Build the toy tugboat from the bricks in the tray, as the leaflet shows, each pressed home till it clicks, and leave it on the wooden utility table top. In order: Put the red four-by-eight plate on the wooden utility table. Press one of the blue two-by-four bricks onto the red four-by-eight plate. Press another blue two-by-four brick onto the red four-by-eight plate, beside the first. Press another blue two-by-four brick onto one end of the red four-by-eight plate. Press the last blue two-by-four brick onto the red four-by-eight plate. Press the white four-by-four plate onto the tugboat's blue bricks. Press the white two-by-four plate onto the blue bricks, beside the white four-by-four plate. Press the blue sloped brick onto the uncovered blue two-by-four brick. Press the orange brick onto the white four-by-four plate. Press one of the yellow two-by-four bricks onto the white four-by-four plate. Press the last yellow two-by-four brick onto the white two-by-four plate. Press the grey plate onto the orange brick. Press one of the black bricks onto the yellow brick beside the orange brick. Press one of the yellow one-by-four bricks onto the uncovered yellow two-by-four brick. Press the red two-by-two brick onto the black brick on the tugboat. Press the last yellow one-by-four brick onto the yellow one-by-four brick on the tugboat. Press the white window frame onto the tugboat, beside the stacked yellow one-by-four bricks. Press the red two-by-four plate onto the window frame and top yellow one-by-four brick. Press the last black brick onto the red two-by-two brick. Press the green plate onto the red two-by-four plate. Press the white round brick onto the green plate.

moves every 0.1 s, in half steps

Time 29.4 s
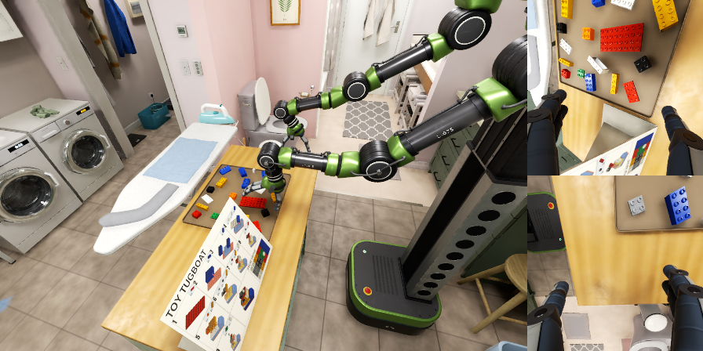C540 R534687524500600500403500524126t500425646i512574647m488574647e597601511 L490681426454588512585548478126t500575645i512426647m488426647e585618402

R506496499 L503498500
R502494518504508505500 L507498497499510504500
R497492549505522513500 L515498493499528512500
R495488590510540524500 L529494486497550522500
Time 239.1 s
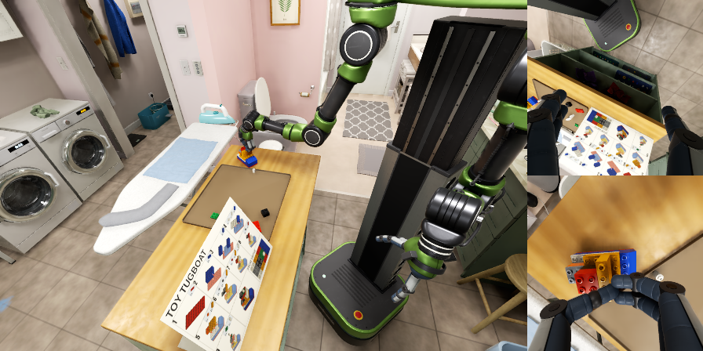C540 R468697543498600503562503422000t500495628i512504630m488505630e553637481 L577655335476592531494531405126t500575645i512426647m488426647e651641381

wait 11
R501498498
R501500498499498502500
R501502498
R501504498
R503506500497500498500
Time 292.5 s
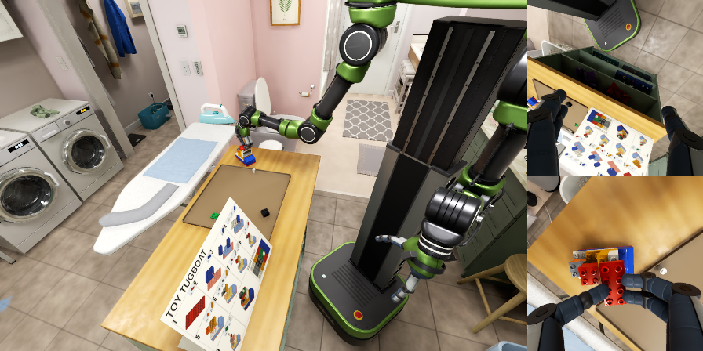C540 R464693546499600501561502421015t500484630i512516631m488516631e548635484 L577655335476592531494531405126t500575645i512426647m488426647e651641381

R501514508
R502512501
hold
hold
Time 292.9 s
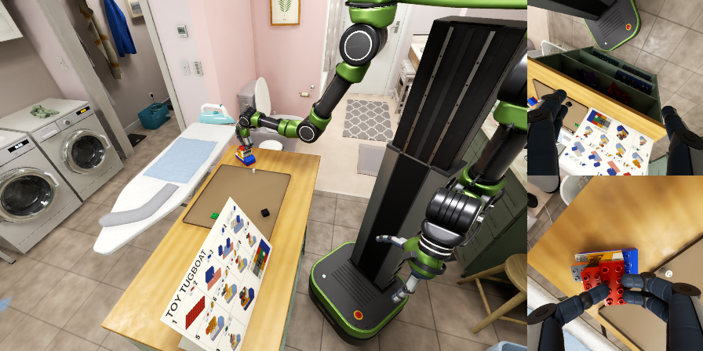C540 R464695547499600502561502421015t500484630i512516631m488516631e547634485 L577655335476592531494531405126t500575645i512426647m488426647e651641381

hold
R504498498500502500500
hold
hold
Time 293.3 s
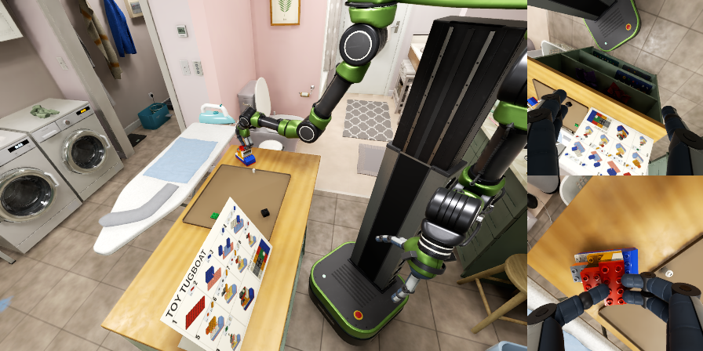C540 R464696547499600502560502420015t500484630i512516631m488516631e547634485 L577655335476592531494531405126t500575645i512426647m488426647e651641381

hold
R503498500
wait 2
R503498500500498497500
R503500500499498494500t500511494m500491494
R503502500499498494500
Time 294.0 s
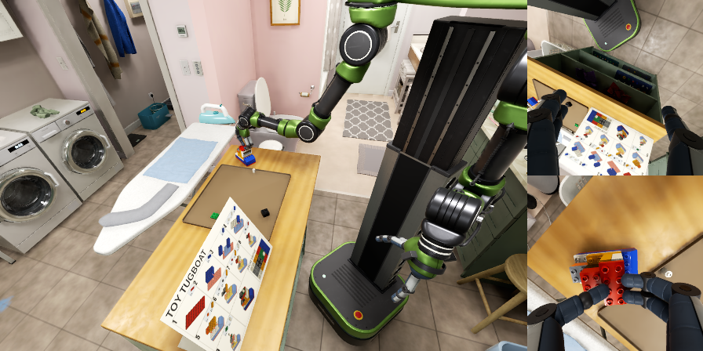C540 R464696547501600501561501421015t500484630i512516631m488516631e547634485 L577655335476592531494531405126t500575645i512426647m488426647e651641381

R503504500
R503508500
R506514499
R507524497
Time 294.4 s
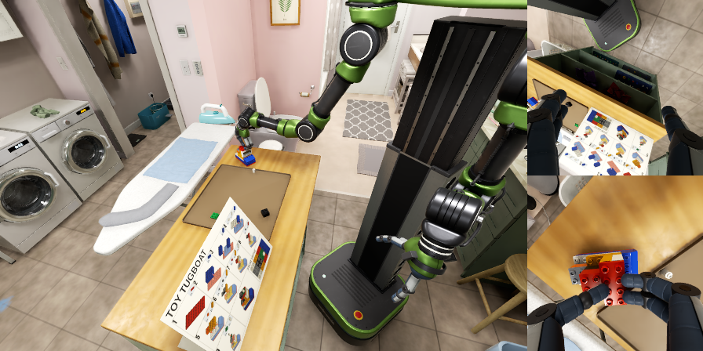C540 R464697547502600502561500421015t500484630i512516631m488516630e546634485 L577655335476592531494531405126t500575645i512426647m488426647e651641381

R507534497
R507536497
R508532496t500511494i500491496m500492498
R508532496
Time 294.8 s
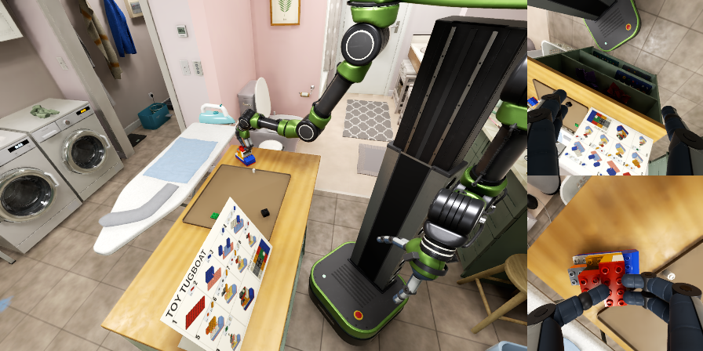C540 R464698547500600503561502421015t500484628i512516630m488516629e546633486 L578655335475592532494531405126t500575645i512426647m488426647e651641381

R508532496498500496500
hold
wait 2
R507514497t500505498i500495499m500496499
R504500498t500501500i500499500m500499500
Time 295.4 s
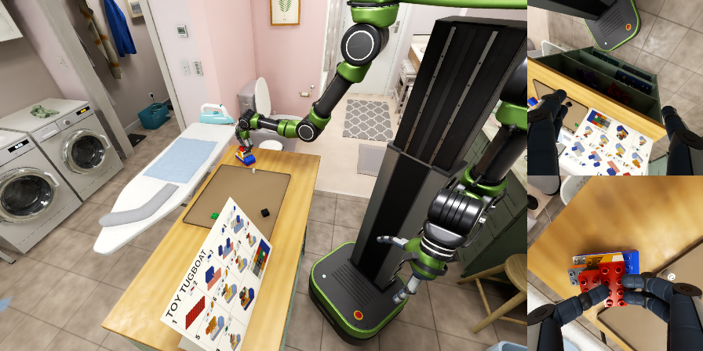C540 R464698547501600502561501421015t500484628i512516630m488516630e546634485 L578655335475592532494531405126t500575645i512426647m488426647e651641381

R503496500t500499500i500502500m500502500
R503492500t500497500i500503500m500503500
R503480500t500495500i500505500m500505500
R506470495t500490501i500508500m500509500
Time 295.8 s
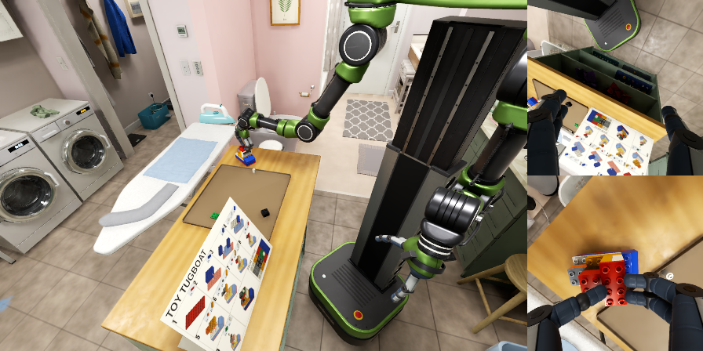C540 R464697548502600502561500421022t500481628i512519630m488520630e546634485 L577655335476592531494531405126t500575645i512426647m488426647e651641381

R511470471500502500500t500490501i500509500
R519482440500504500500m500506500
R526498401499506502500t500496501m500503501
R533510374499508502500m500502501
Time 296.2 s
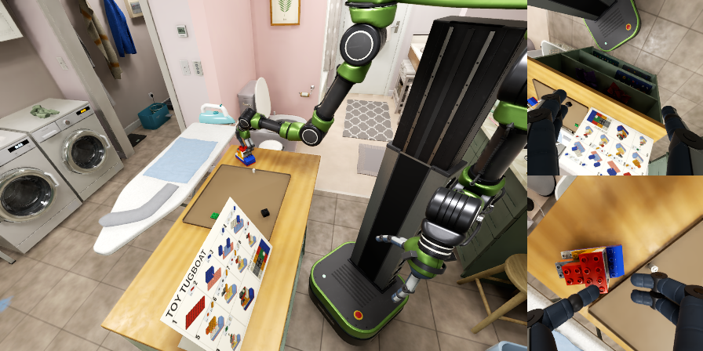C540 R466694537502600501559500420038t500472629i512527630m488526630e550636481 L577655335476592531494531405126t500575645i512426647m488426647e651641381

R539516356499510502500
R541518353502510501500
R542520351502510501500
R542522351499510502500
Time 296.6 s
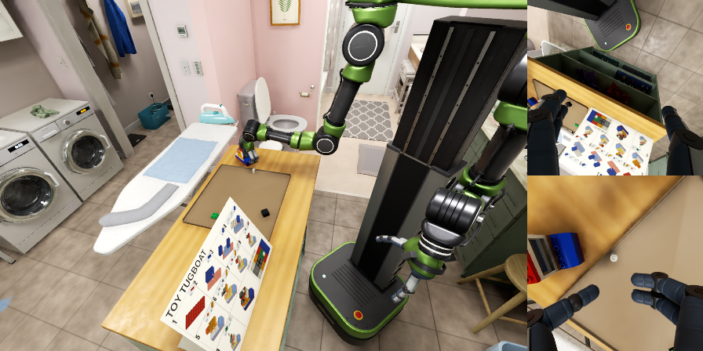C540 R473697514501600502555501416038t500472629i512527630m488527631e562640470 L577655335476592531494531405126t500575645i512426647m488426647e651641381

R540524351499510502500
R540524351499510502500
R540524351499510502500
R541524353499510502500
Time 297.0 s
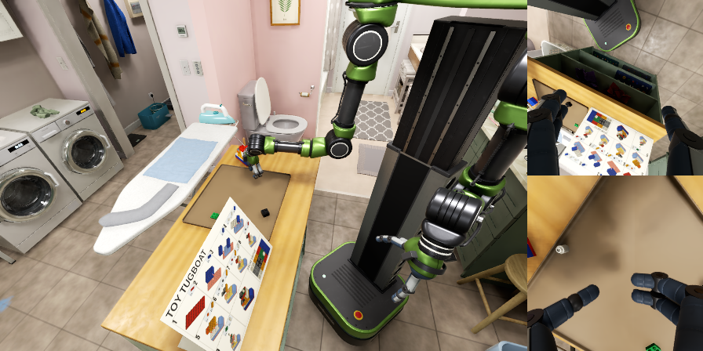C540 R479701489500600502550502413038t500472629i512527630m488527631e572642465 L577655335476592531494531405126t500575645i512426647m488426647e651641381

R541522353499510502500
R541522353499510502500
R540524351499510502500
R538524353499510502500
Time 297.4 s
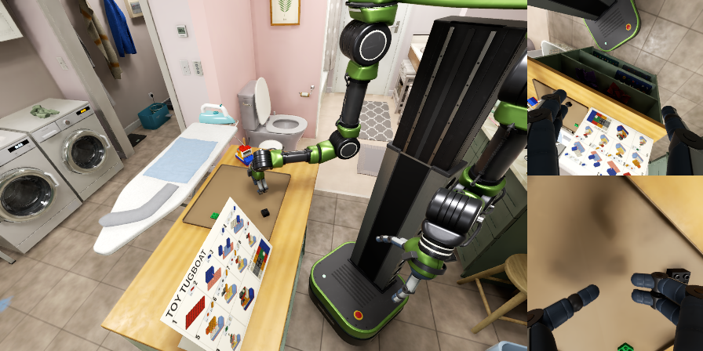C540 R485705465499600503545503411038t500472629i512527630m488527631e578642464 L577655335476592531494531405126t500575645i512426647m488426647e651641381

R538524357500510500500
R536522366500510500500
R531518384498508499500
R525514410497506500500
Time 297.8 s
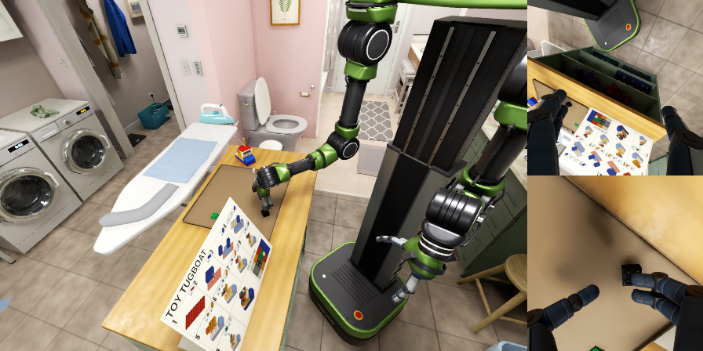C540 R490709444499600503540504408038t500472629i512527630m488527631e576642463 L577655335476592531494531405126t500575645i512426647m488426647e651641381

R515516444
R509520474
R503520492
R501514498
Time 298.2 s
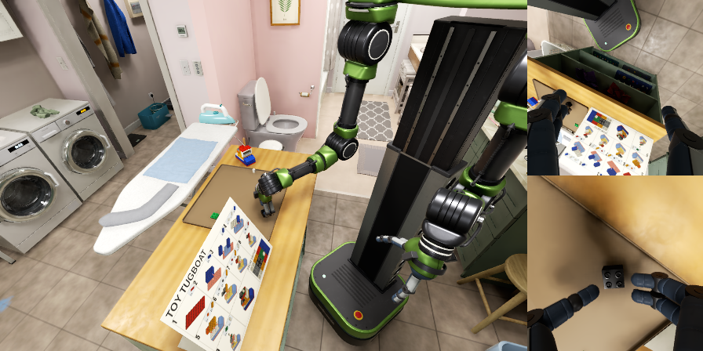C540 R492712439498600503539503408038t500472629i512527630m488527631e575642462 L578655335476592531494531405126t500575645i512426647m488426647e651641381

hold
hold
R502500501
R502500501
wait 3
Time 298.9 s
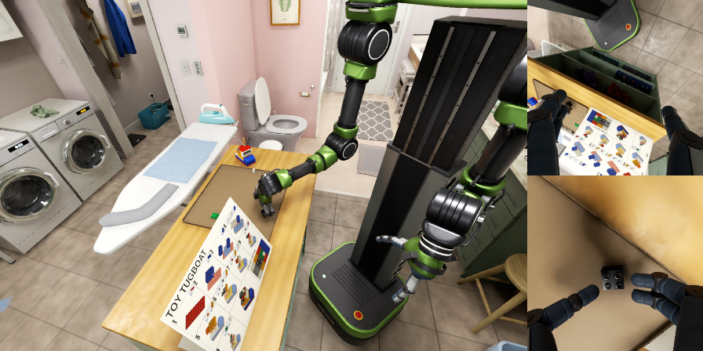C540 R492713439499600502539503408038t500472629i512527630m488527631e574642462 L578655335476592531494531405126t500575645i512426647m488426647e651641381

R503508502t500504500i500496500m500496500
R503516502500502500500t500505500m500495500
R503518502t500505500i500496500m500495500
R502514501t500505500i500496500m500495500
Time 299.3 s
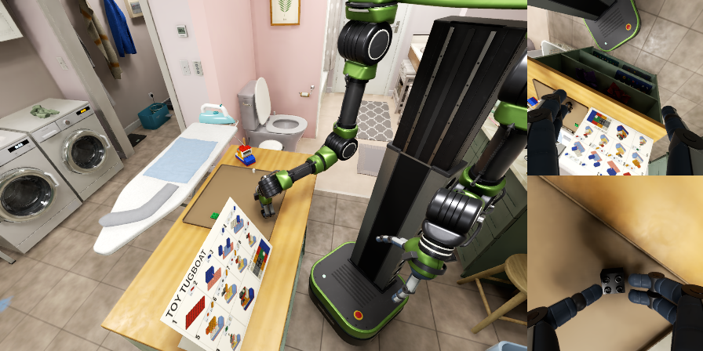C540 R492715439499600502538503408030t500477629i512524630m488523631e574642461 L578655335476592531494531405126t500575645i512426647m488426647e651641381

Rt500505500i500496500m500495500
Rt500505500i500496500m500495500
Rt500505500i500496500m500495500
Rt500505500i500496500m500495500
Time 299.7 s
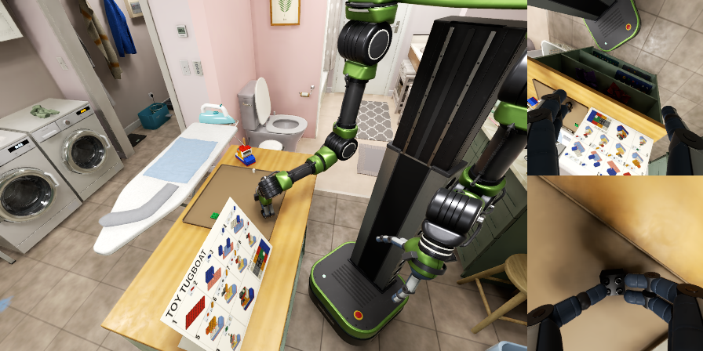C540 R492716439499600502538503408019t500482629i512519630m488517631e574642461 L577655335476592531494531405126t500575645i512426647m488426647e651641381

Rt500505500i500496500m500495500
R502496501t500505500i500496500m500495500
R502486501t500499500i500496501m500500499
R502474501t500500499i500496500m500500499
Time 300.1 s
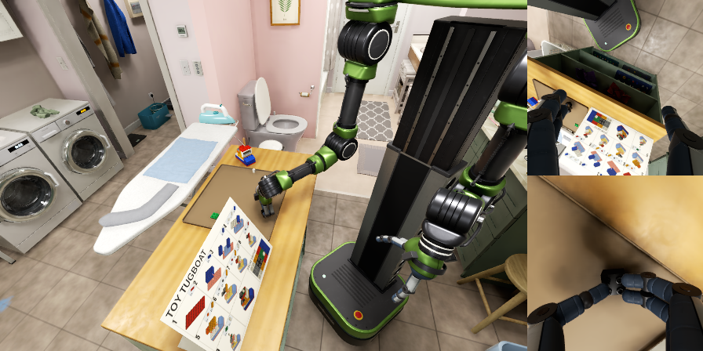C540 R492715439499600502538503408015t500484630i512516631m488515631e574642461 L578655335476592531494531405126t500575645i512426647m488426647e651641381

R502464501t500504497i500499499m500497498
R503462500t500509496i500497498m500494498
R503472500t500511494i500495496m500492497
hold
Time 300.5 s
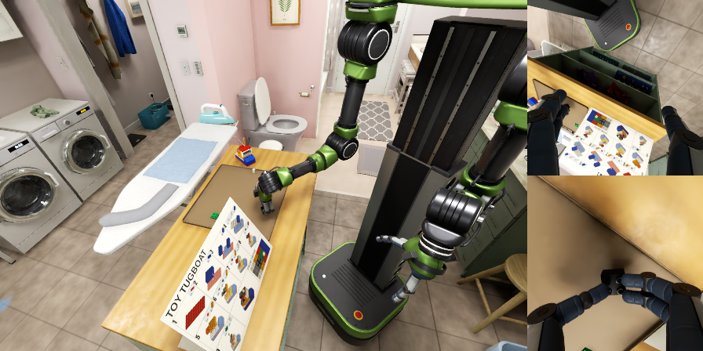C540 R492709439499600502538503408015t500484630i512516631m488516631e575642462 L578655335476592531494531405126t500575645i512426647m488426647e651641381

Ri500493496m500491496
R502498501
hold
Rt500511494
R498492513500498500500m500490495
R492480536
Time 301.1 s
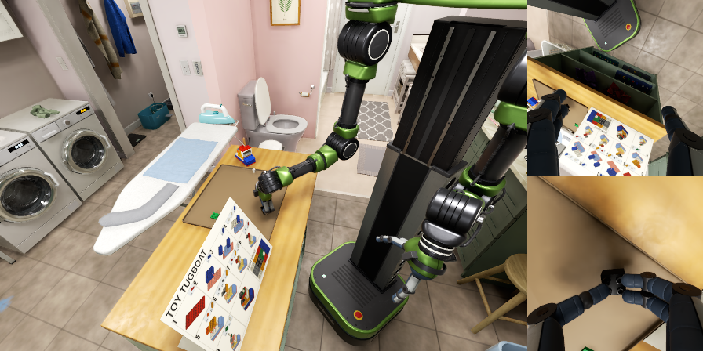C540 R492709439499600502539503408014t500484630i512516631m488516631e575642462 L577655335476592531494531405126t500575645i512426647m488426647e651641381

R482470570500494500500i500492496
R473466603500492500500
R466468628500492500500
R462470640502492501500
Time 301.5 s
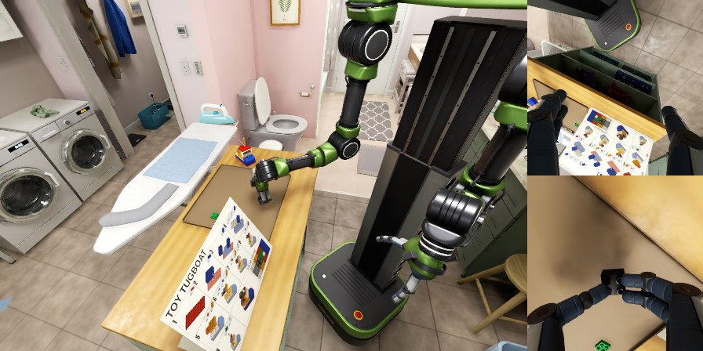C540 R488704453499600502542502409014t500484630i512516631m488516631e577642463 L578655335476592531494531405126t500575645i512426647m488426647e651641381

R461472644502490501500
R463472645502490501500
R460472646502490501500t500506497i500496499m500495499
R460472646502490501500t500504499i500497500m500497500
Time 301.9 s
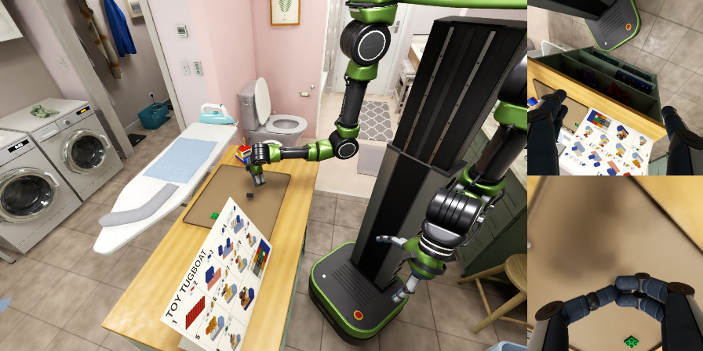C540 R481700476499600501547502412000t500495624i512509627m488506627e576642464 L577655335476592531494531405126t500575645i512426647m488426647e651641381

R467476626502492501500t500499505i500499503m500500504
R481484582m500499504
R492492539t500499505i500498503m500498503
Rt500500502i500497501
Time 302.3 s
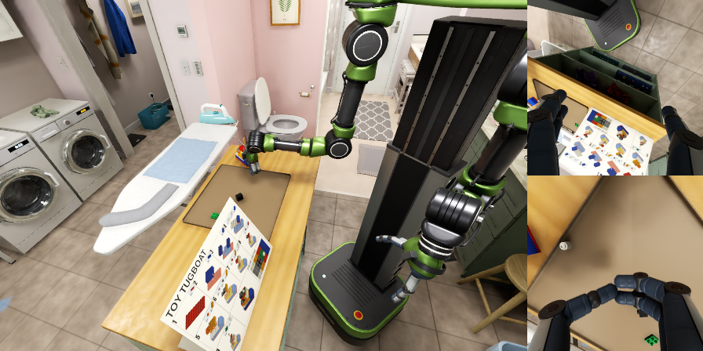C540 R477697492499600501550502413000t500494629i512507630m488506631e572642465 L577655335476592531494531405126t500575645i512426647m488426647e651641381

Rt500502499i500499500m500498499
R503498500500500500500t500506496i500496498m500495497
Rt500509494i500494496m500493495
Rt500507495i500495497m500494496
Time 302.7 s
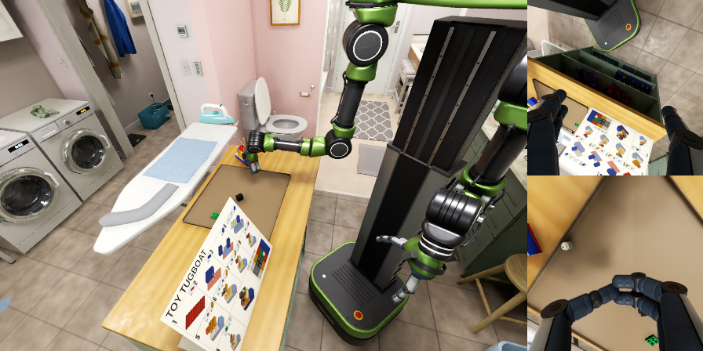C540 R477697492499600502550502413000t500497628i512505629m488503630e572642465 L577655335476592531494531405126t500575645i512426647m488426647e651641381

Rt500501500i500499500m500498499
Rt500499501i500501501m500499500
hold
Rm500499500
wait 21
Rt500500501m500499500
Rt500492507i500509508m500507506
Rt500467519i500531518m500527518
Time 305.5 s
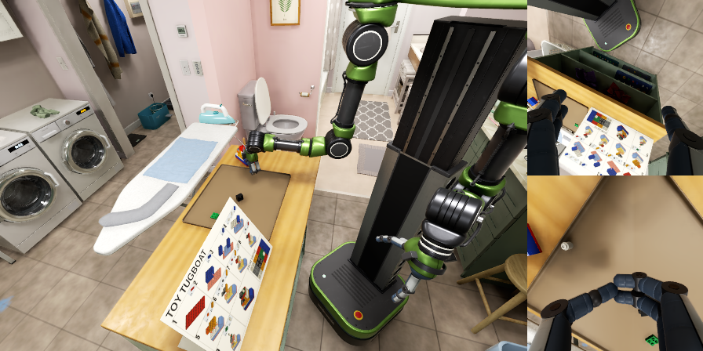C540 R477697492499600502550502413000t500492633i512509634m488507634e572642465 L577655335476592531494531405126t500575645i512426647m488426647e651641381

Rt500449520i500550518m500550519
Rt500438509i500554510m500554512
Ri500542500m500540501
Rm500523496
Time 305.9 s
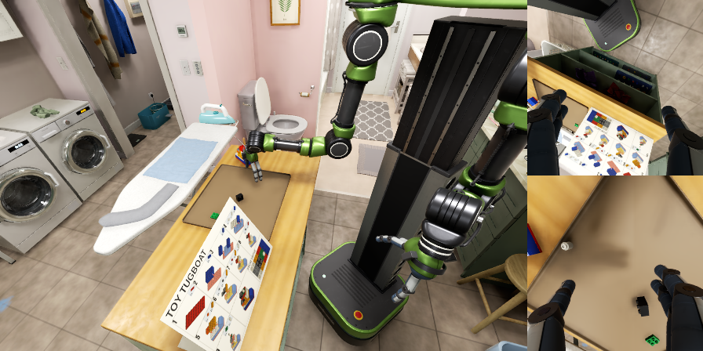C540 R477697492499600502550502413118t500430647i512567649m488562650e572642465 L577655335476592531494531405126t500575645i512426647m488426647e651641381

Ri500511497m500515496
hold
R503498500500504500500t500504499i500497499m500499498
R500500497500520503500t500511499i500489499m500490499
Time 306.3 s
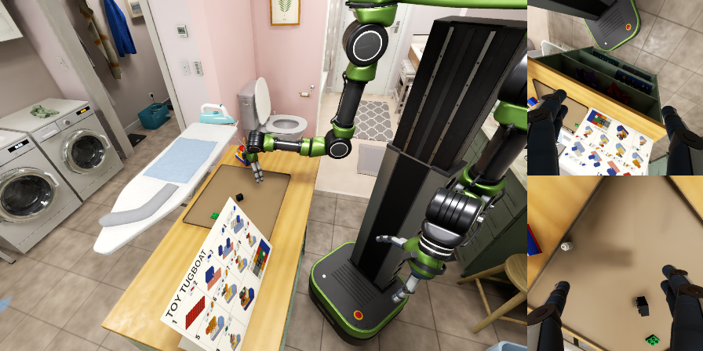C540 R477697492499600502549502413125t500428646i512571647m488570647e572642465 L577655335476592531494531405126t500575645i512426647m488426647e651641381

R496502492499542504500
R492504484500568507500t500511499i500489499m500490499
R488504482499586509500t500512500i500488500m500489500
R488506479501596513500t500513500i500487500m500488500
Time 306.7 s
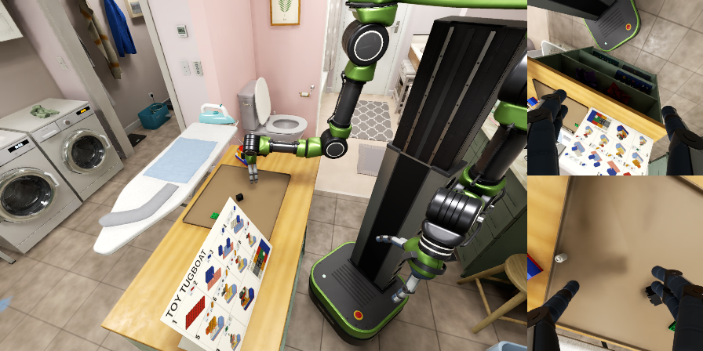C540 R475698490496600502514503401096t500443645i512556646m488556647e567642465 L577655335476592531494531405126t500575645i512426647m488426647e651641381

R487504481500598517500t500513500i500487500m500488500
R490502480501598523500t500512500i500488500m500488500
R490500480499596529500t500512500i500488500m500488500
R491498481497594535500t500512500i500488500m500488500
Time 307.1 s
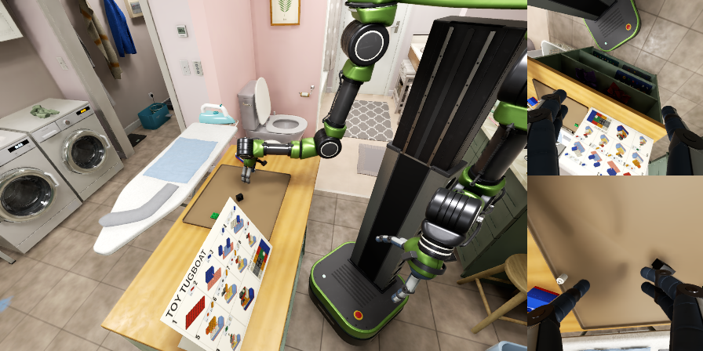C540 R473699486485599507460501408067t500457645i512541646m488542647e561641464 L577655335476592531494531405126t500575645i512426647m488426647e651641381

R491498481494594540500t500512500i500488500m500488500
R493498483489592543500t500507500i500493500m500493500
R492498480486590544500t500505500
R492498480481590540500t500503500i500497500m500496500
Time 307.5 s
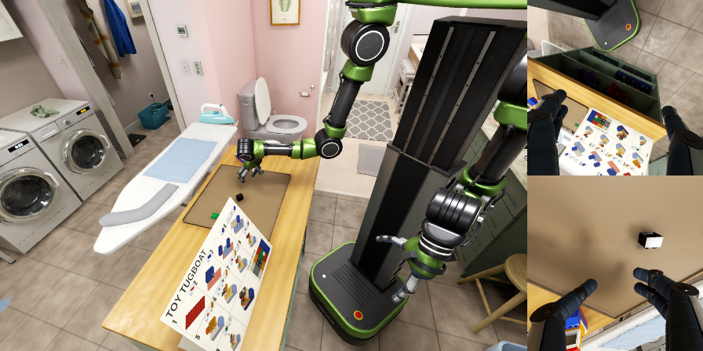C540 R471699483467593514422482440050t500467645i512533646m488534647e561641464 L577655335476592531494531405126t500575645i512426647m488426647e651641381

R490498480476592534500t500504499i500497499
R487500481470594528500t500510498i500492499m500491499
R487504481465594522500t500502500i500498500m500498500
R487506481462594515500t500507499i500494500m500494499
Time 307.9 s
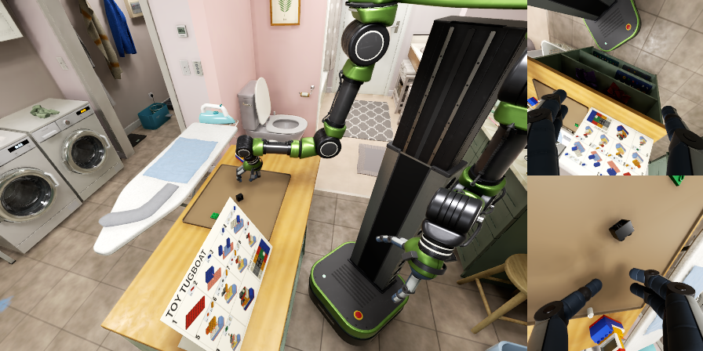C540 R468699480461590518408462490038t500473644i512528646m488528646e560640464 L577655335476592531494531405126t500575645i512426647m488426647e651641381

R487506481460592508500t500497501i500501501m500501500
R486506482459592503500t500497501
R486506482460592498500
R486510482461592489500
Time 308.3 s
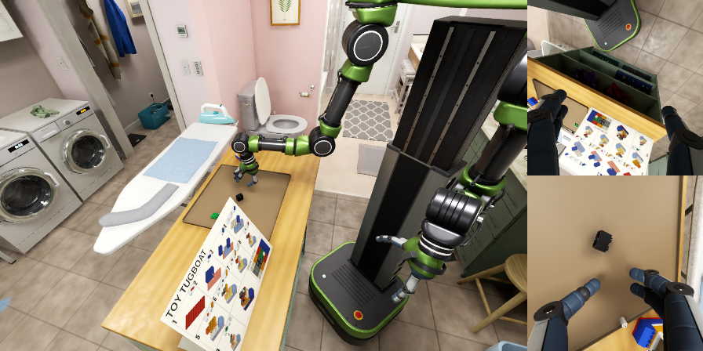C540 R466700477469594516418465545041t500470645i512528647m488528646e555639466 L577655335476592531494531405126t500575645i512426647m488426647e651641381

R484512481463592479500
R483514483465590470500
R483516483468588462500
R484516484472588460500
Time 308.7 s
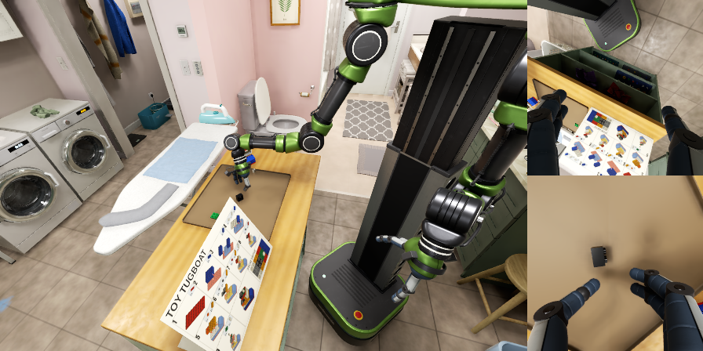C540 R463703474491599508448488584041t500470646i512528647m488528646e545636469 L577655335476592531494531405126t500575645i512426647m488426647e651641381

R486516482477590459500
R487514484481592462500
R487514484484594467500
R487512484488596472500
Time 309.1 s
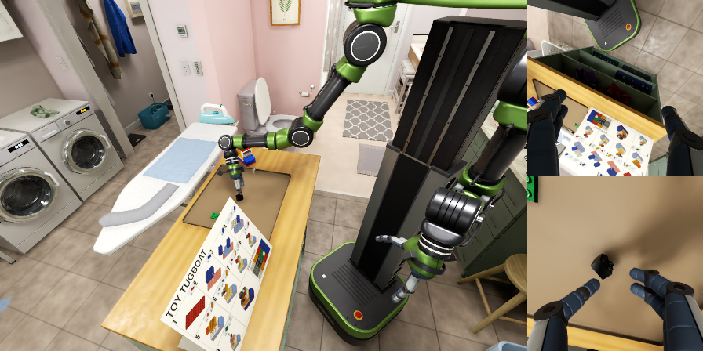C540 R461706471514599496496505600041t500470646i512528647m488529646e535631473 L577655335476592531494531405126t500575645i512426647m488426647e651641381

R488512482491598479500
R488510482492596484500
R491510481494592488500
R492508484496576492500
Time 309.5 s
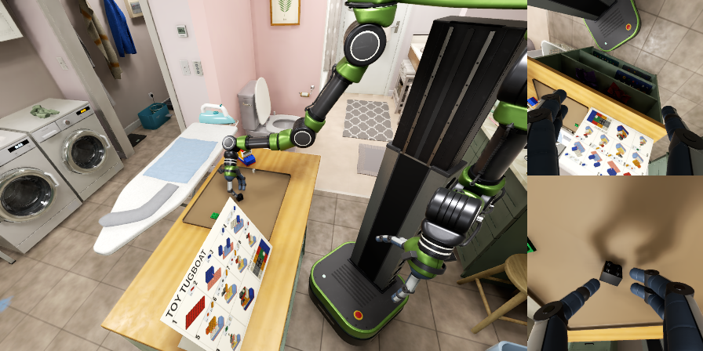C540 R459708468518597483548506588041t500470646i512528647m488529646e538632474 L577655335476592531494531405126t500575645i512426647m488426647e651641381

R495510489498560496500
R497522493498536499500
R500534497
R501536498
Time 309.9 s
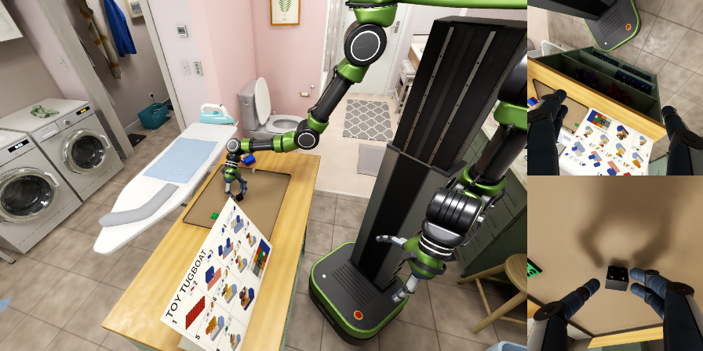C540 R458712466516596478565506576041t500470646i512528647m488529646e541634473 L577655335476592531494531405126t500575645i512426647m488426647e651641381

R503528500
R503516500
hold
hold
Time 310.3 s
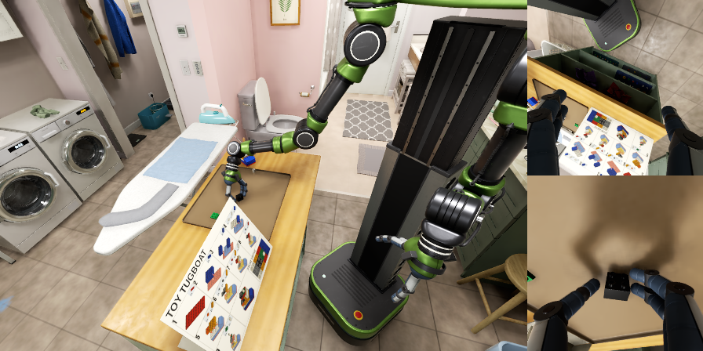C540 R458715466516596478565507576041t500470646i512528647m488529646e540634473 L577655335476592531494531405126t500575645i512426647m488426647e651641381

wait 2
Rt500501500i500499500
R502498501502500501500t500505500i500495500m500496500
hold
Rt500505500i500495500m500496500
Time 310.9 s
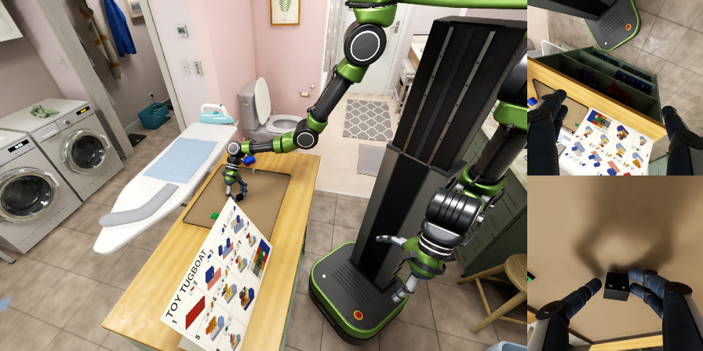C540 R458715466515597479565506576035t500473646i512525647m488526646e540634473 L577655335476592531494531405126t500575645i512426647m488426647e651641381

Rt500505500i500495500m500496500
Rt500505500i500495500m500496500
Rt500505500i500495500m500496500
Rt500501500i500495500m500501500
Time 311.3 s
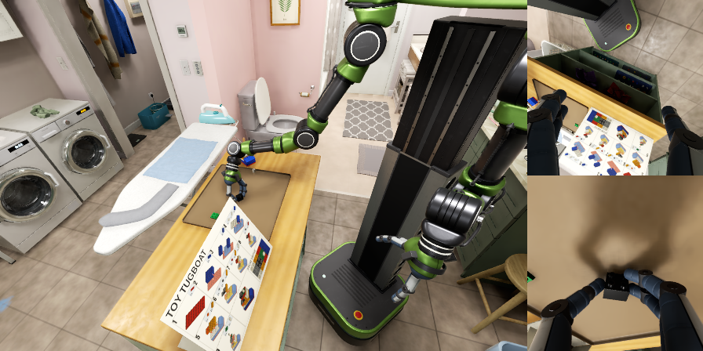C540 R458715466515597479565506576026t500478646i512520647m488523647e541634473 L577655335476592531494531405126t500575645i512426647m488426647e651641381

Ri500495500m500501500
Rt500505498i500497499m500497499
Rt500509497i500495498m500494499
Rt500507498i500496498
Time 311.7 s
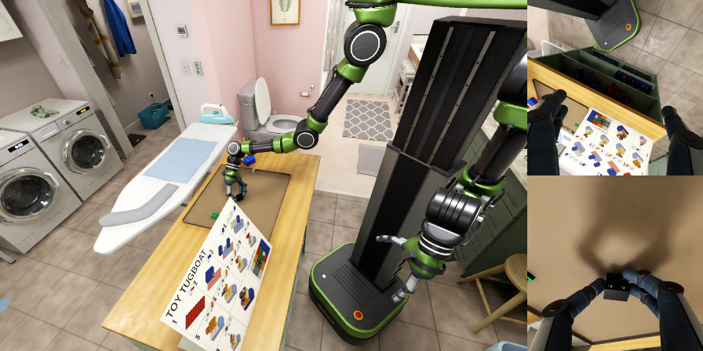C540 R458715467515597479565506576024t500480645i512519647m488523646e541634473 L577655335476592531494531405126t500575645i512426647m488426647e651641381

R503496500t500507498i500495498
R503494500t500507498i500494498m500494498
R503492500m500493498
R503492500
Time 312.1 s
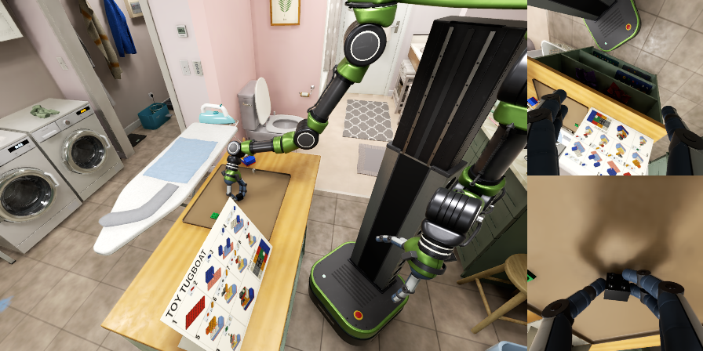C540 R458714466515597479565506576024t500480645i512518646m488523646e541634473 L577655335476592531494531405126t500575645i512426647m488426647e651641381

R503490500t500508498
R503484500
R503478500m500493498
R503472500i500494498
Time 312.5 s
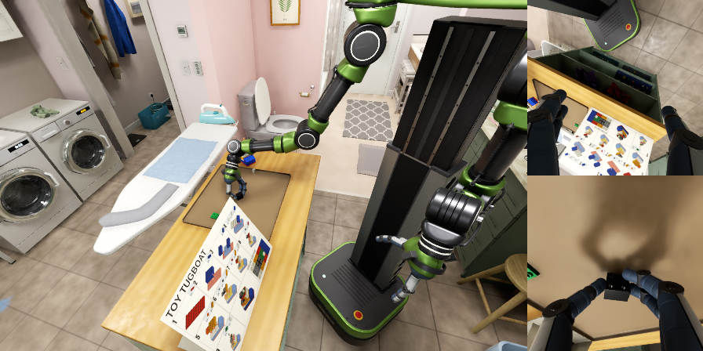C540 R458712466515597479565506576023t500480645i512518646m488523646e542634473 L577655335476592531494531405126t500575645i512426647m488426647e651641381

R503470500t500508497m500492498
R503476500
hold
Ri500493498
